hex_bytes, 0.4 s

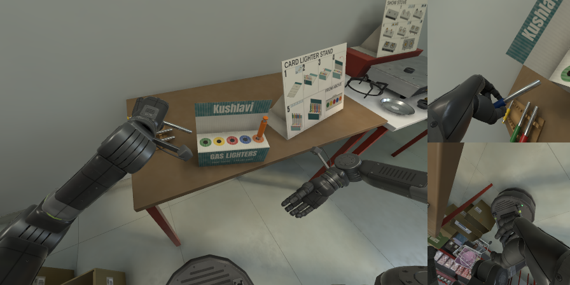R 258 512 199, -87 -8 -49, -10 99 1, 29, tips 15 25 125, 21 69 126, 4 69 125, -13 69 121, -27 72 109. L -158 328 377, -27 78 56, -23 51 -83, 6, tips 15 -31 124, 16 -59 125, 7 -45 64, -10 -42 56, -22 -42 51. Base. Camera 490, 2 75 66, 100 -3 0

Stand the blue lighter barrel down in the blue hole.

800800800800800800B0F800800800800800800800800800800800800800800800C5B6854FEC175CFB70FFF800800800800800800800800800800800800800800800800800800
